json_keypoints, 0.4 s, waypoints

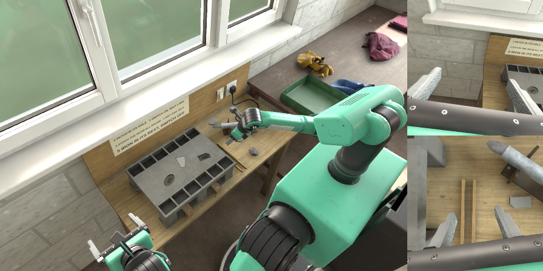R 543 -182 119, 38 6 -92, 16 -99 1, 64. L 394 504 408, 90 0 -43, -3 -100 -7, 110. Base. Camera 27 542 1155, 46 -46 -76, -69 -72 3
{"right": {"points": [497.3, -188.6, 229.4, 536.5, -140.4, 118.5, 550.0, -223.1, 119.0]}, "left": {"points": [285.4, 504.1, 459.9, 391.7, 439.6, 403.6, 395.7, 569.2, 412.7]}, "base": [0.0, 0.0, 0.000]}

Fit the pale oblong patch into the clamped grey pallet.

{"right": {"points": [473.3, -256.6, 154.3, 530.4, -219.4, 47.0, 516.8, -302.0, 43.9]}, "left": {"points": [285.3, 503.8, 460.1, 391.6, 439.3, 403.8, 395.5, 569.0, 412.9]}, "base": [0.1, 0.0, 0.000]}
